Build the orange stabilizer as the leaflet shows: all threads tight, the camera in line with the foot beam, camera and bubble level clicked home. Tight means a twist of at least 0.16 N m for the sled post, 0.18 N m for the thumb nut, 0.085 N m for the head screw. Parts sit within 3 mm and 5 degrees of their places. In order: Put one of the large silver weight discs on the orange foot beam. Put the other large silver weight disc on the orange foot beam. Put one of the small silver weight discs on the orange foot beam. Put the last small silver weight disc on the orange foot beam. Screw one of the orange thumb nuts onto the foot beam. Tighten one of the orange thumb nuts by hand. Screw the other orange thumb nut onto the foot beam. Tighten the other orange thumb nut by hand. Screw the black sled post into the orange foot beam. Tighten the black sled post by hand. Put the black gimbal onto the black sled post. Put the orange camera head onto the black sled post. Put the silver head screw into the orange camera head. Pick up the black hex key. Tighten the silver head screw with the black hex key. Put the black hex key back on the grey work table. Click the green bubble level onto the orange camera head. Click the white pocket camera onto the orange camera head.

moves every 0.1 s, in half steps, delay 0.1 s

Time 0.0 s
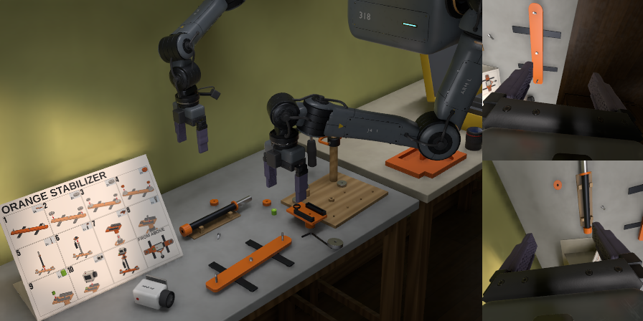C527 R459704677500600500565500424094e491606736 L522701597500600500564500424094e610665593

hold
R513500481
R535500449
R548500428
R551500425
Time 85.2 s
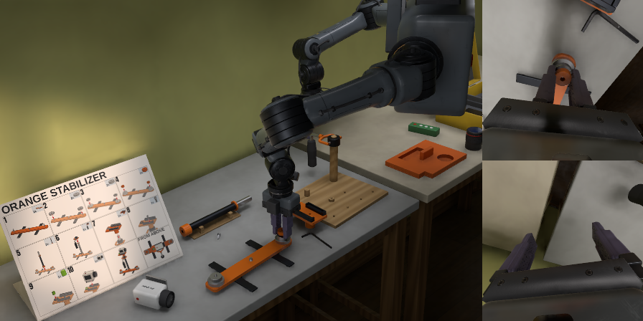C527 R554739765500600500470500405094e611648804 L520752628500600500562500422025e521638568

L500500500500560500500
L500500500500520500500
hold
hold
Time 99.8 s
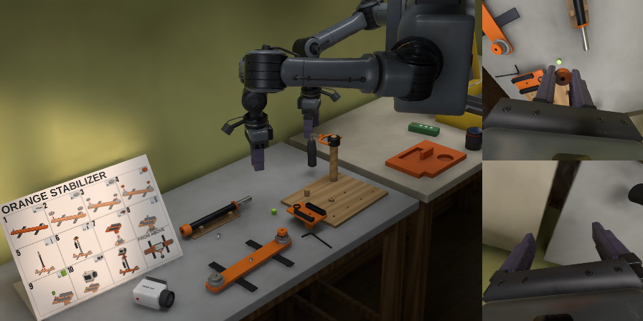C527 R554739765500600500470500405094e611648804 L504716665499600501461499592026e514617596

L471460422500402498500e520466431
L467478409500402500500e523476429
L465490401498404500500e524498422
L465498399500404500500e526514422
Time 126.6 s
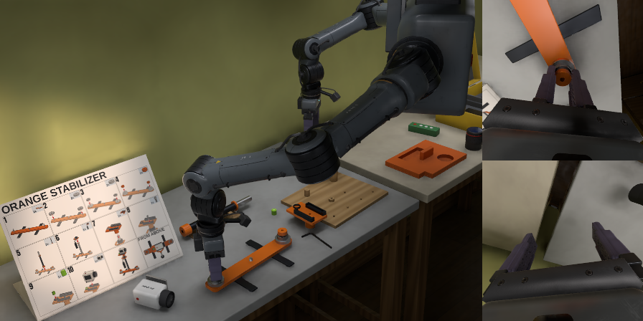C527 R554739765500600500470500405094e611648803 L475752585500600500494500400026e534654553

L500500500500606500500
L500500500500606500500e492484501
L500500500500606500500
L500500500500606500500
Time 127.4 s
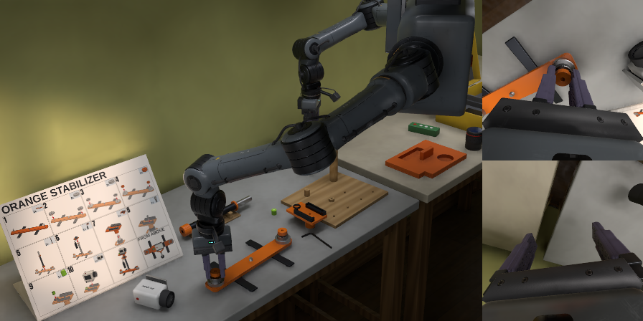C527 R554739765500600500470500405094e611648803 L474752585500600500401500513026e532649554

L500500502500606500500
L500500502500606500500
L502500500500606500500e496482501
L502500500500606500500
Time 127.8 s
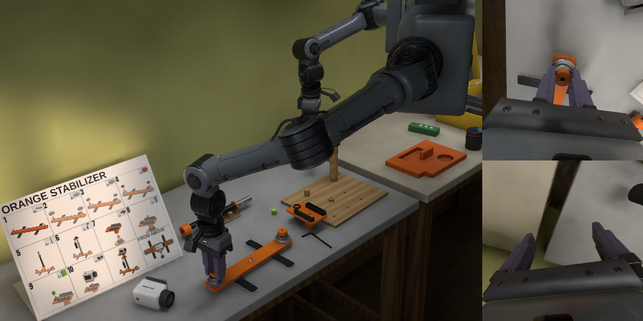C527 R554739765500600500470500405094e611648803 L474752585500600500442500581026e531646555

L502500500500606500500
L502500500500606500500
L502500500500606500500
L502500500500606500500
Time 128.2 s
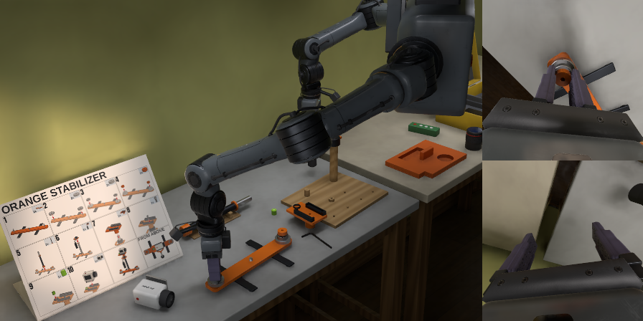C527 R554739765500600500470500405094e611648804 L474752585500600500530500595026e530643555

L502500500500606500500e493480505
L502500500500606500500
L500500500500608500500
L500500500500606500500
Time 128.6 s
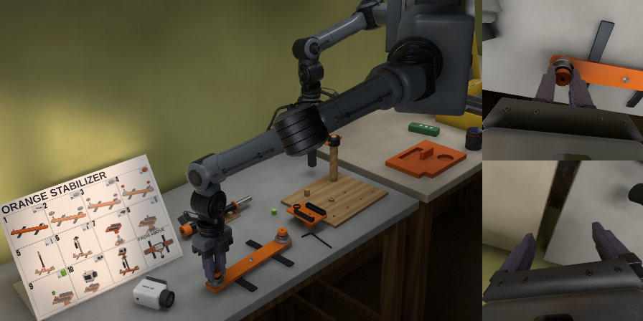C527 R554739765500600500470500405094e611648803 L474752585500600500586500552026e528639557

L500500500500606500500
L500500500500606500500
L500500500500606500500
L500500500500598500500e490478512
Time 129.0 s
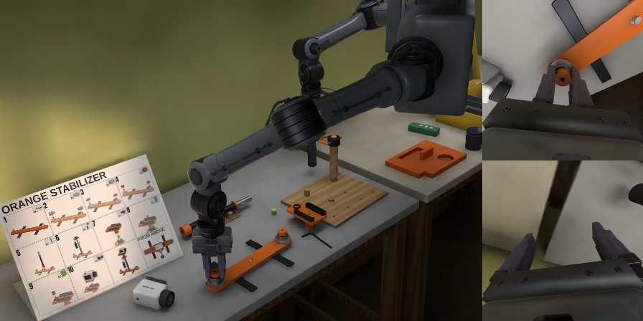C527 R554739765500600500470500405094e611648803 L475752585500600500596500473026e527636558

L500500500500560500500
L500500500500520500500
hold
hold
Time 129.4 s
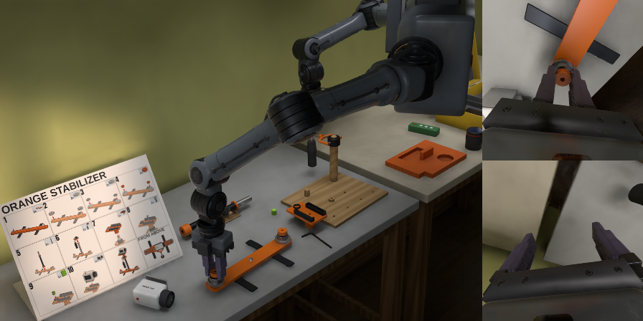C527 R554739765500600500470500405094e611648803 L475752585500600500585500448026e526634559

L500500500500500500510
L500500500500500500507
hold
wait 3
L500500500500492500500
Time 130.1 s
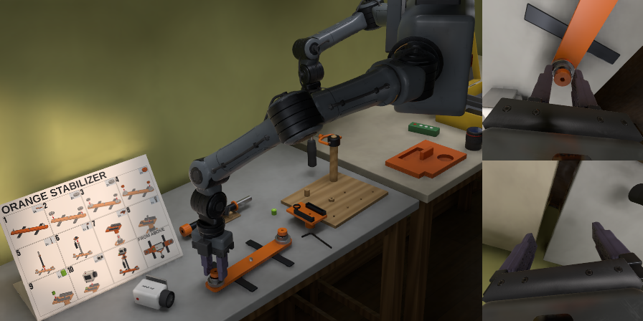C527 R554739765500600500470500405094e611648804 L475752585500600500585500448033e526634559

L500500500500454500500
L500500500500414500500
L500500498500398500500
L500500498500396500500
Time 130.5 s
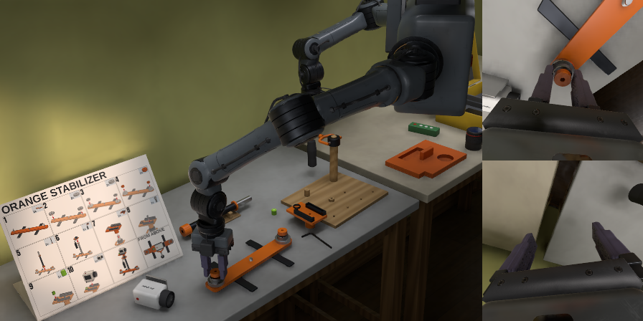C527 R554739765500600500470500405094e611648804 L475752585500600500600500500033e527637558

L500500500500396500500
L500500500500396500500
L500500500500394500500
L500500500500394500500
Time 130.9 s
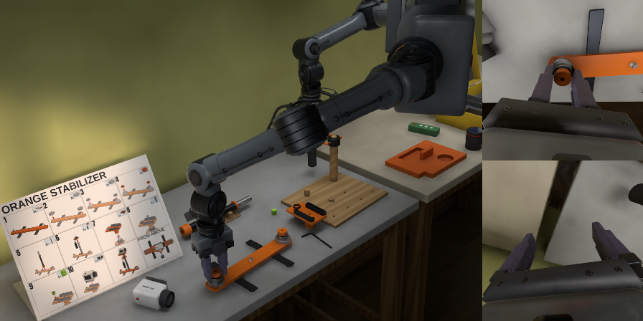C527 R554739765500600500470500405094e611648804 L474752585500600500576500565033e529641556

L500500502500396500500e504508497
L500500500500396500500
L500500500500396500500
L502502500500394500500
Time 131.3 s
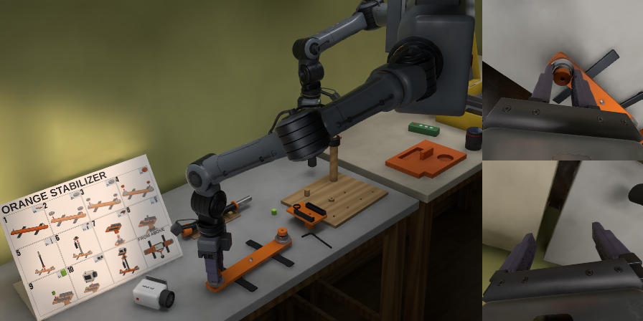C527 R554739765500600500470500405094e611648804 L475752585500600500505500600033e530644555

L500500500500394500500
L500500500500396500500
L498500500500396500500
L500500500500394500500e502506500
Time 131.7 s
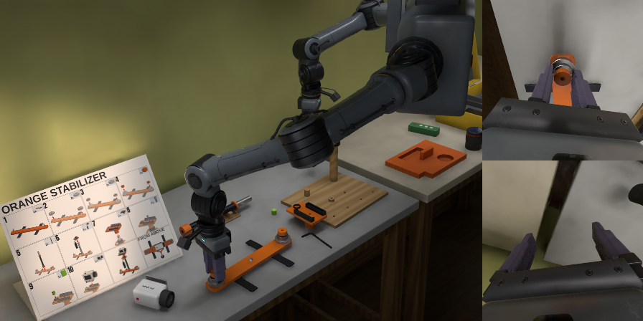C527 R554739765500600500470500405094e611648804 L475752585500600500431500572033e531647554

L500500500500394500500
L500500500500404500500
L500500500500440500500
hold
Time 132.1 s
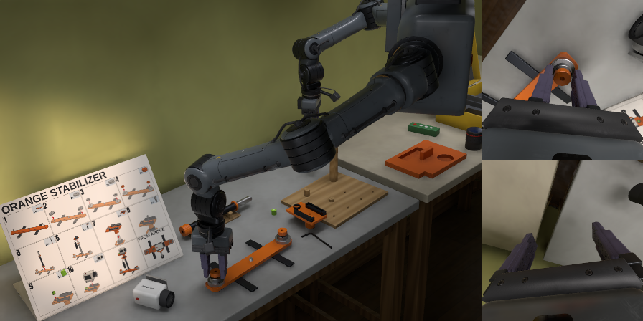C527 R554739765500600500470500405094e611648803 L475752585500600500400500504033e532649554

L500500500
hold
L500500500500500500467
hold
hold
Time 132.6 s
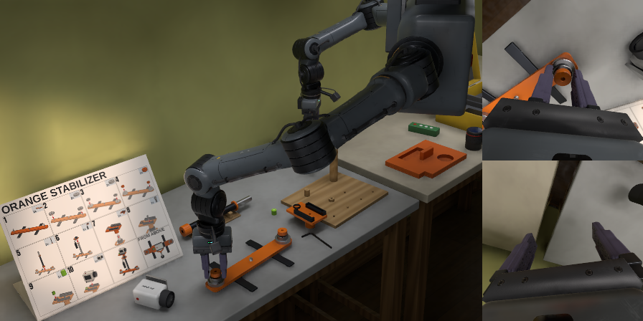C527 R554739765500600500470500405094e611648803 L475752585500600500400500502033e532649554

hold
L500500502500508500500
L500500502500544500500
L500500502500582500500
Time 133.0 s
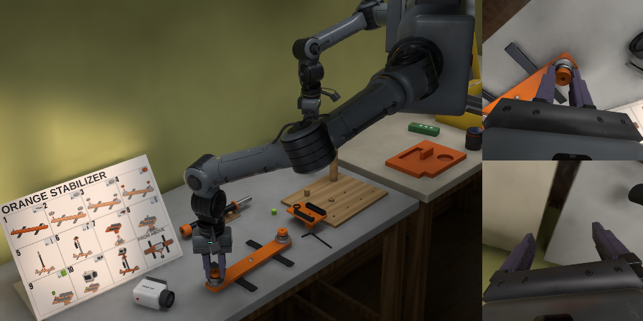C527 R554739765500600500470500405094e611648803 L475752585500600500400500510026e532649554

L500500500500598500500
L500500500500600500500
L500500500500600500500e493484503
L500500502500602500500
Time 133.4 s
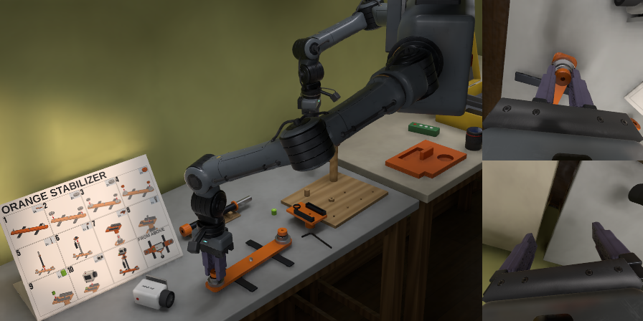C527 R554739765500600500470500405094e611648803 L474752585500600500441500581026e531646554

L500500500500600500500
L500500500500600500500
L500500500500600500500
L500500500500602500500e489482508
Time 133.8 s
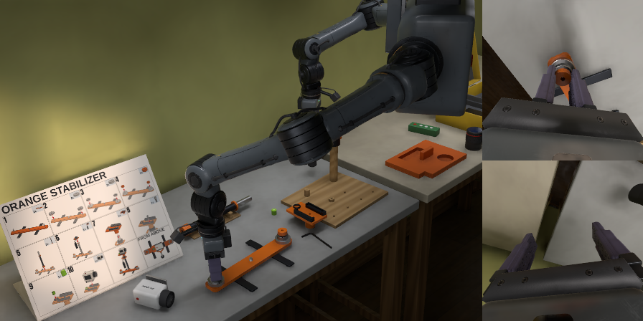C527 R554739765500600500470500405094e611648804 L474752585500600500505500600026e530644555

L500500500500602500500
L500500500500600500500
L500500500500600500500
L500500500500602500500
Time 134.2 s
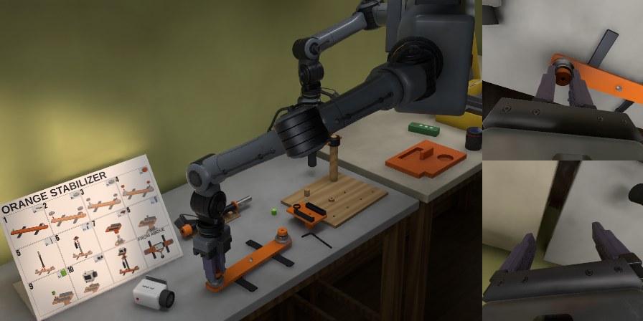C527 R554739765500600500470500405094e611648803 L475752585500600500574500568026e528640556

L500500500500602500500
L500500500500594500500
L500500500500560500500
hold
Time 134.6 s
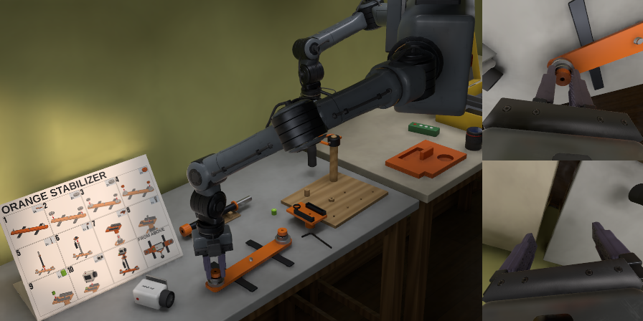C527 R554739765500600500470500405094e611648803 L474752585500600500600500504025e527638558

hold
hold
L500500500500504500511
hold
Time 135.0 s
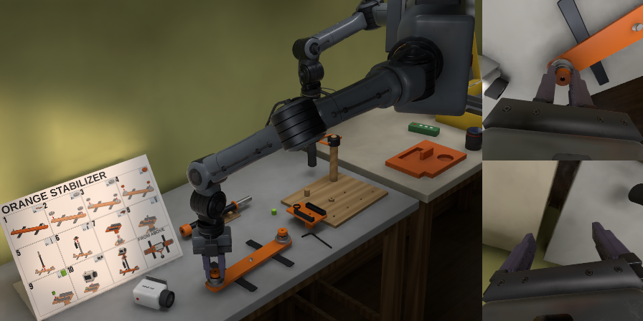C527 R554739765500600500470500405094e611648803 L474752585500600500600500500025e527638558

hold
hold
hold
hold
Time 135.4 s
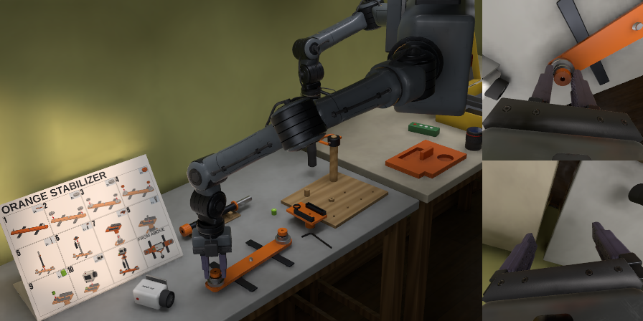C527 R554739765500600500470500405094e611648803 L474752585500600500600500499036e527638558

L500500500500500500500
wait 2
L500472508498494502500
L500448522497482505500
L495460552496454509500e493482507
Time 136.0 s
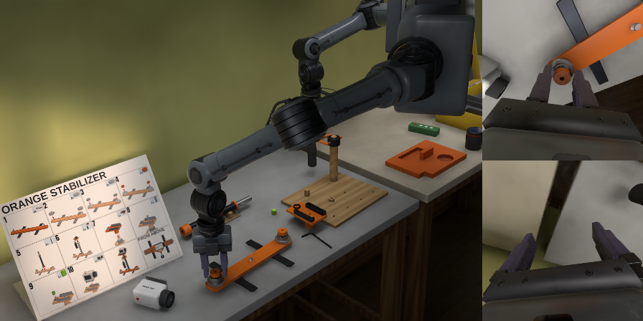C527 R554739765500600500470500405094e611648803 L475746587498600499600502506036e528635556

L495488582494430513500
L496500598493420518500
L496500598493418520500
L496500596496418521500
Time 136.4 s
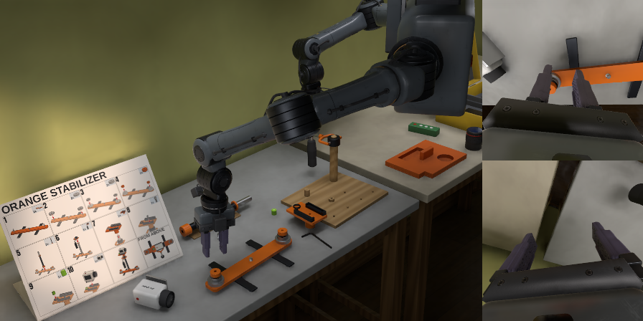C527 R554739765500600500470500405094e611648804 L474744604490599492584513553036e522637566

L496500596500418524500
L496500596503420526500
L496498596503420528500
L496498596506420529500e476524600
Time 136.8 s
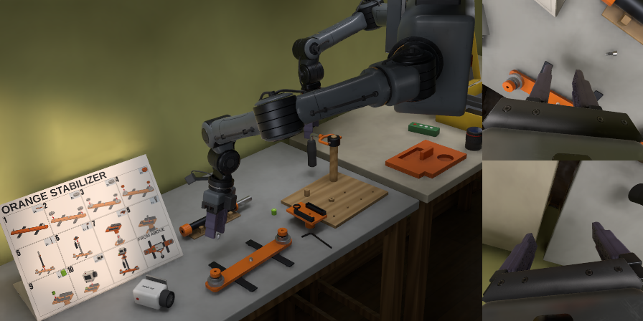C527 R554739765500600500470500405094e611648803 L473744626479596482534524591036e516643584

L496500596508422533500e480510610
L496500596511424535500e485494617
L496498596513424536500e494492623
L495502594515426538500e506504629
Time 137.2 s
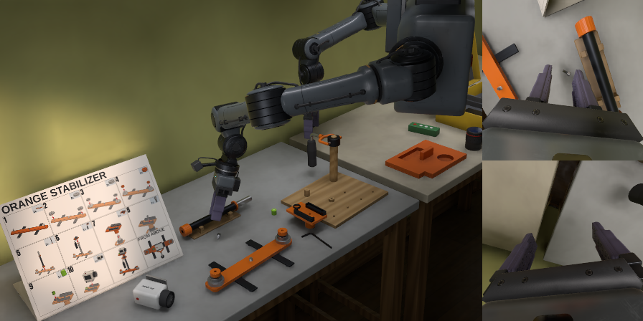C527 R554739765500600500470500405094e611648803 L472744648469591474471517594036e513644610

L496506586514434534500e516510619
L499504551508460521500e515506579
L499500514e506500523
hold
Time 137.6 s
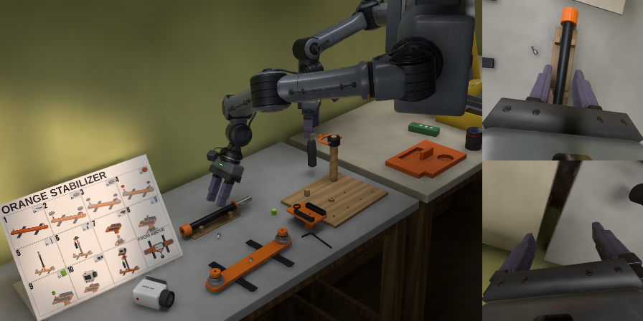C527 R554739765500600500470500405094e611648804 L472745662462587467435500576036e516645627

L500500498
L500506500
L488528490
L476550478
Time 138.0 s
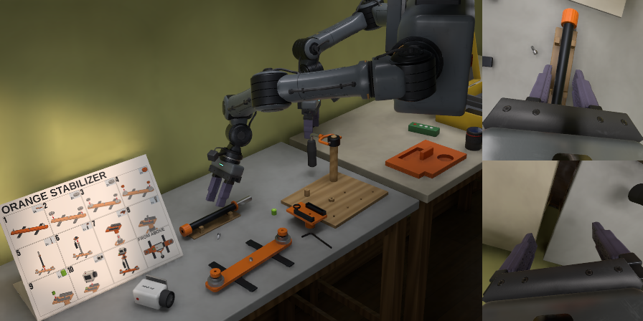C527 R554739765500600500470500405094e611648803 L471746662462587467435500576036e516647627

L478550478
L483538485
L488526492
L493518493
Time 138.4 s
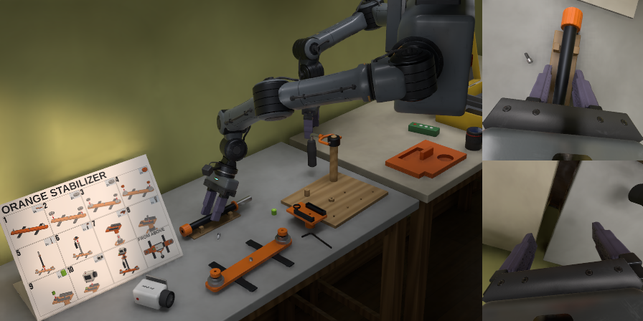C527 R554739765500600500470500405094e611648804 L467757658462587467435500576036e518653627

L495510495
hold
hold
L500500502500500500464
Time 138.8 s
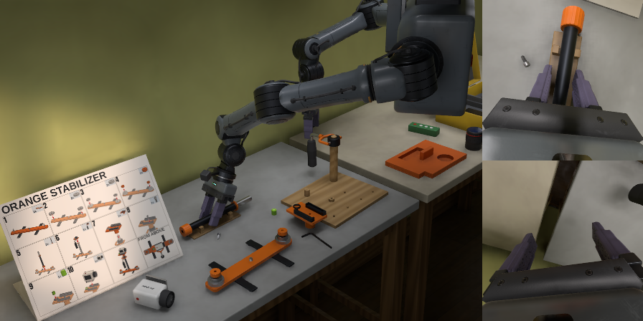C527 R554739765500600500470500405094e611648803 L466758657462587467435500576036e518653627

hold
L500500500
hold
hold
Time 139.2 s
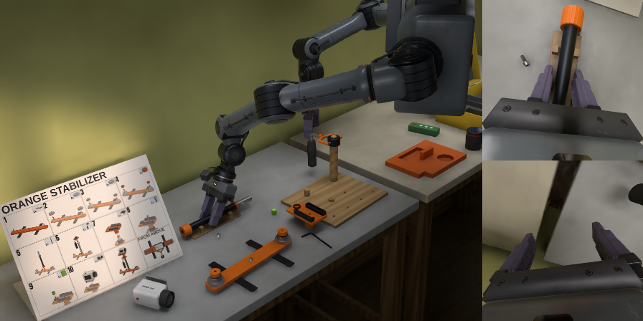C527 R554739765500600500470500405094e611648803 L466758657462587467435500576021e518653627

hold
hold
hold
L500470500
L502442498502500500500
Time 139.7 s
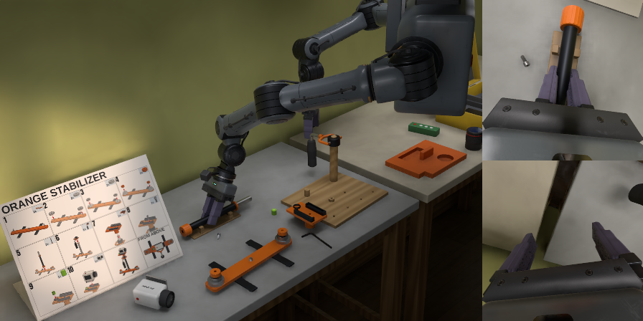C527 R555739765500600500470500405094e611648803 L466756657462587467435500576021e517652626

L507436484513498493500
L519446470524496485500
L526462456533496480500e486456372
L534476451540494474500e501468355
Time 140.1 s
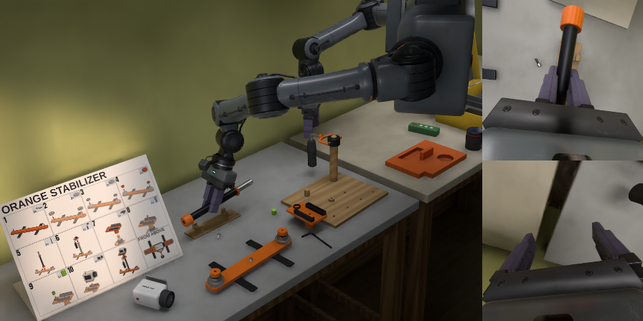C527 R554739765500600500470500405094e611648804 L470744651471594481433494574021e513641606

L539480450544494472500
L539478448544494472500
L539480448543492470500
L537478448543492468500
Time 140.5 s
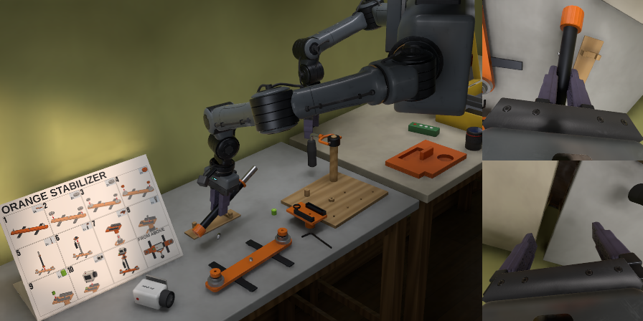C527 R554739765500600500470500405094e611648803 L478739640493599512427487567021e518639575

L537476448543494468500
L537476448540494466500
L539476446540494464500
L537472446540496464500
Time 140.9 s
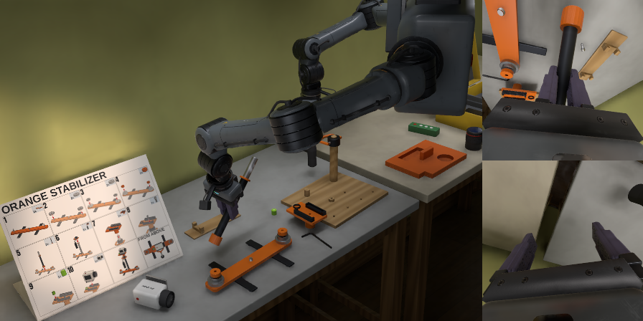C527 R554739765500600500470500405094e611648803 L486734628516590541421487559021e528640556

L536472444538496464500
L536470444538496464500
L538470444536496463500
L535474447534498463500
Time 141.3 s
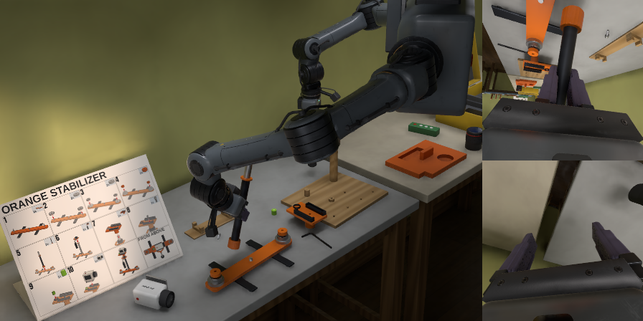C527 R554739765500600500470500405094e611648803 L495727615536567565416494554021e534642550

L525498459527500471500
L516520475519500480500
L510520488508500490500
hold
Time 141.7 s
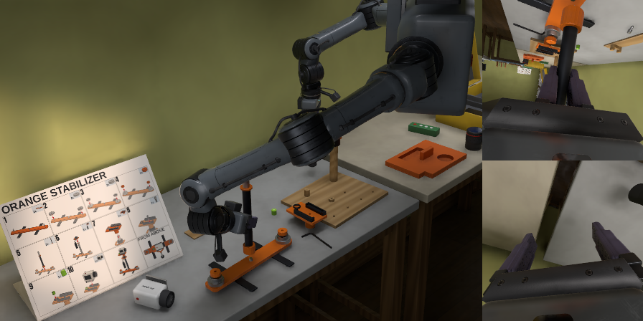C527 R554739765500600500470500405094e611648803 L499728609546550574415499553021e530645555

hold
hold
L498510500
L498520500
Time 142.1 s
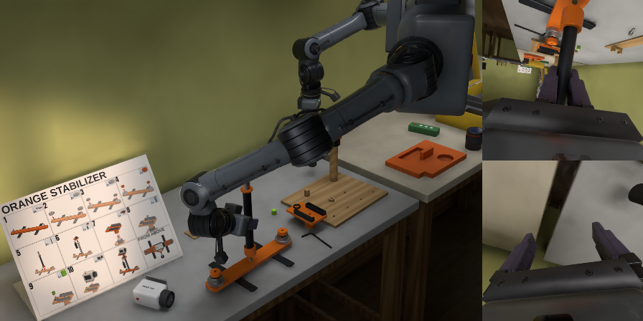C527 R554739765500600500470500405094e611648803 L498729608546550573415500553021e530646555

L500516500
hold
hold
hold
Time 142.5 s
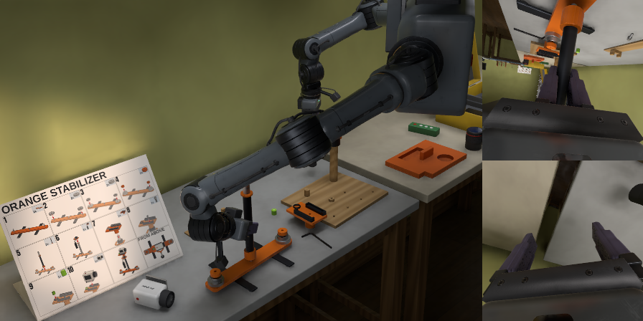C527 R554739765500600500470500405094e611648803 L498732608546550573415500553021e530647556

L500502500
L500506500
L500508500
L500508500
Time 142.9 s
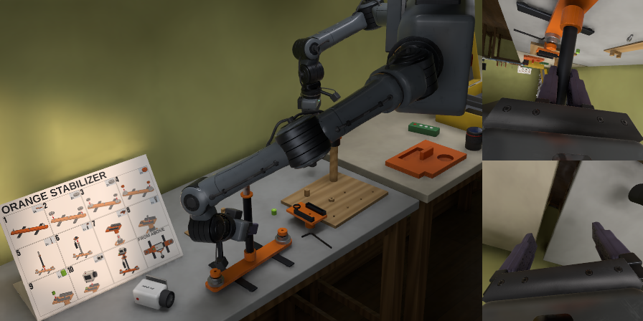C527 R554739765500600500470500405094e611648803 L498733608546550573415500553021e529647557

hold
L500504500500500500500
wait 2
L500500500
L500496500
L500494500
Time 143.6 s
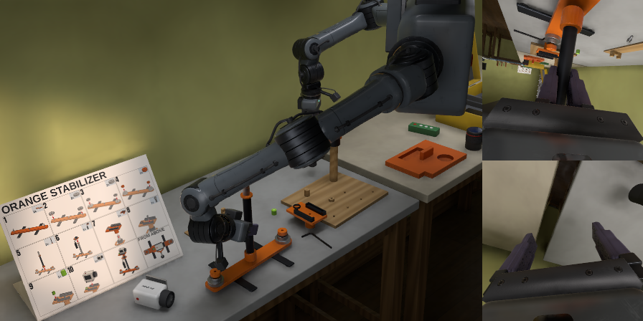C527 R554739765500600500470500405094e611648803 L499733608546550573415500553021e529647557

hold
hold
hold
hold
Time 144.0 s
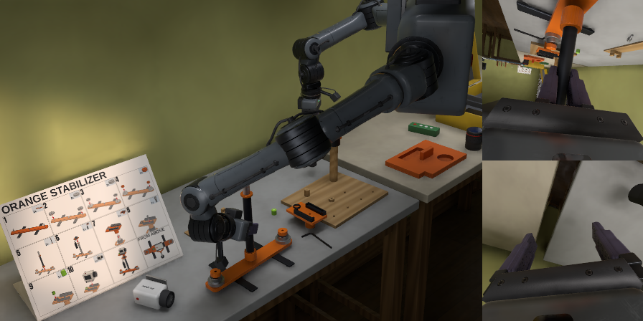C527 R554739765500600500470500405094e611648803 L498732608546550573415500553021e529647557

hold
hold
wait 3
L500498500
L500496500
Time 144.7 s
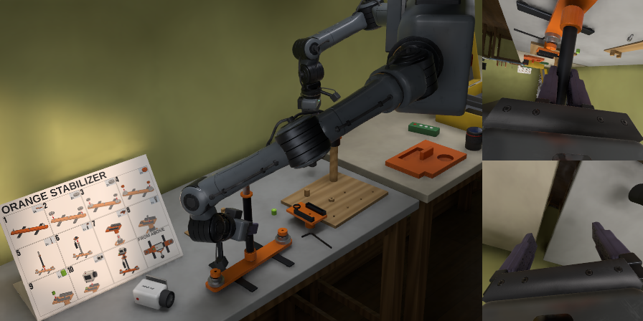C527 R554739765500600500470500405094e611648803 L499732609546550573415500553021e529647557

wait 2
L500500500
hold
L498500498
L497500496
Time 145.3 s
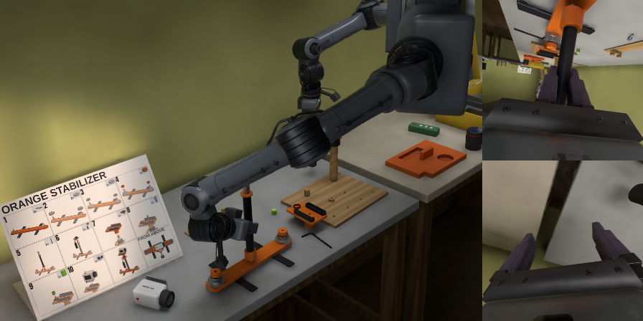C527 R554739765500600500470500405094e611648803 L498732608546550573415500553021e529647557

hold
hold
hold
L498498500
hold
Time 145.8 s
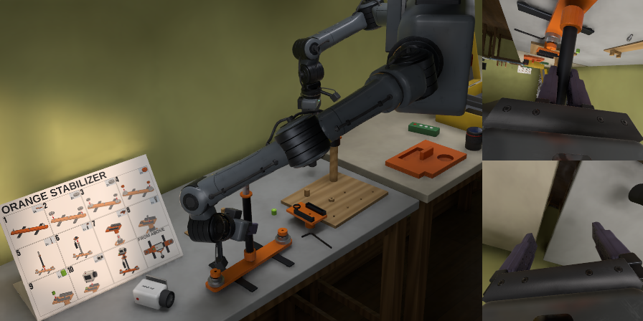C527 R554739765500600500470500405094e611648803 L498732608546550573415500553021e529647557

hold
L500500500
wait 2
L500502500
L500506500
L500508500e498498500
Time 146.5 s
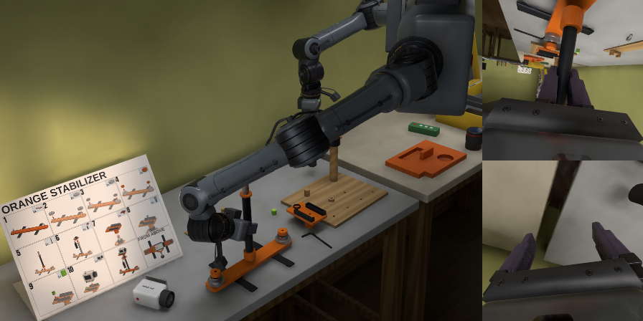C527 R554739765500600500470500405094e611648803 L498732608546550573415500553021e529647557

L500508500
hold
hold
L502506502
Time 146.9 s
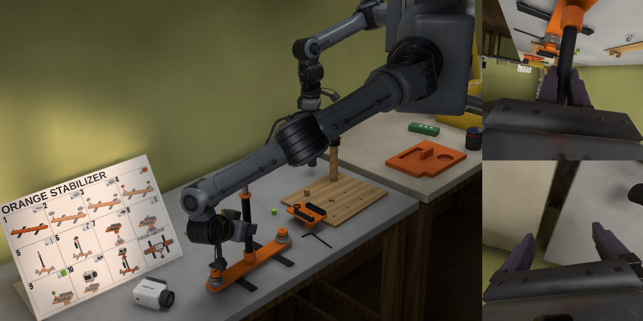C527 R554739765500600500470500405094e611648803 L498732608546549574415500553021e529646558

L502502500
L502500500
L500496500
hold
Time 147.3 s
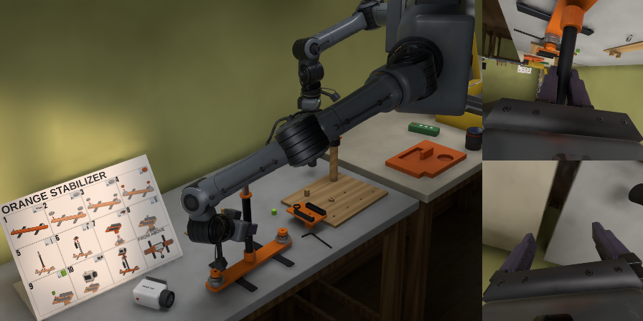C527 R554739765500600500470500405094e611648803 L498732608546550573415500553021e529646557

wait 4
L500498500
hold
hold
hold
